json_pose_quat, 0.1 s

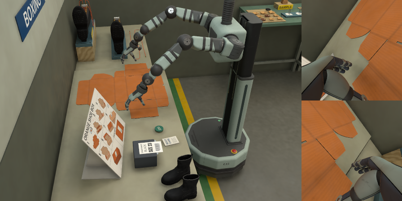R 667 -285 835, -10 0 -99, 99 0 -10, 81, tips 13 -10 103, 18 89 104, 3 90 105, -11 90 102. L 662 290 839, -10 1 -99, -99 -2 10, 81, tips 13 10 103, 18 -89 104, 3 -89 105, -11 -90 102. Base. Camera 721 1700 1890, -9 -81 -58, -99 12 -1
{"right": {"position": [0.667, -0.285, 0.835], "rotation": [0.038, -0.705, -0.707, 0.036], "gripper": 0.081, "thumb": [0.013, -0.010, 0.103], "index": [0.018, 0.089, 0.104], "middle": [0.003, 0.090, 0.105], "ring": [-0.011, 0.090, 0.102]}, "left": {"position": [0.662, 0.290, 0.839], "rotation": [0.031, 0.711, -0.701, -0.040], "gripper": 0.081, "thumb": [0.013, 0.010, 0.103], "index": [0.018, -0.089, 0.104], "middle": [0.003, -0.089, 0.105], "ring": [-0.011, -0.090, 0.102]}, "base": [0.000, 0.000, 0.000]}

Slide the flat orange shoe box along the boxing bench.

{"right": {"position": [0.668, -0.281, 0.814]}, "left": {"position": [0.663, 0.289, 0.816], "rotation": [0.032, 0.712, -0.701, -0.040]}}
